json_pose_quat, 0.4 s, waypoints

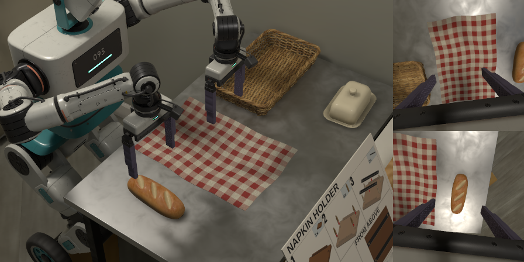R 479 -184 166, 0 0 -100, -9 -100 0, 128. L 518 97 159, 0 0 -100, 0 -100 0, 128. Base. Camera 1244 -1046 1355, -42 59 -69, 82 57 -1
{"right": {"position": [0.479, -0.184, 0.166], "rotation": [0.000, -0.999, 0.044, -0.001], "gripper": 0.128}, "left": {"position": [0.518, 0.097, 0.159], "rotation": [0.000, -1.000, 0.000, 0.000], "gripper": 0.128}, "base": [0.000, 0.000, 0.000]}

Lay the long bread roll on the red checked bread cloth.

{"right": {"position": [0.479, -0.185, 0.123], "gripper": 0.108}, "left": {"position": [0.462, 0.140, 0.148], "rotation": [0.000, -1.000, 0.005, 0.001], "gripper": 0.094}}
